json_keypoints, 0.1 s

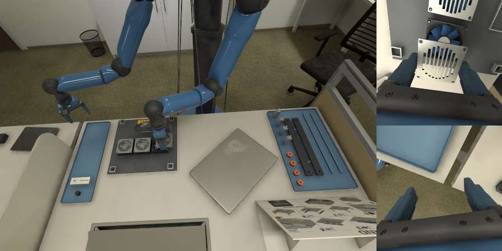R 482 -553 821, 0 1 -100, 83 -56 -1, 90. L 480 -30 843, 0 1 -100, -93 -38 0, 79. Base. Camera 837 273 1598, -51 -24 -83, -35 94 -6
{"right": {"points": [483.0, -553.5, 940.9, 437.2, -521.9, 821.3, 527.7, -583.8, 820.5]}, "left": {"points": [480.3, -30.7, 963.1, 434.8, -48.5, 842.9, 526.2, -11.1, 843.4]}, "base": [0.0, 0.0, 0.000]}

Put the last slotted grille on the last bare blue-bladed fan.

{"right": {"points": [482.7, -553.4, 941.2, 436.9, -521.7, 821.6, 527.4, -583.6, 820.8]}, "left": {"points": [486.3, -56.9, 959.7, 445.9, -73.5, 839.5, 528.0, -39.8, 840.0]}, "base": [0.0, -0.1, 0.000]}
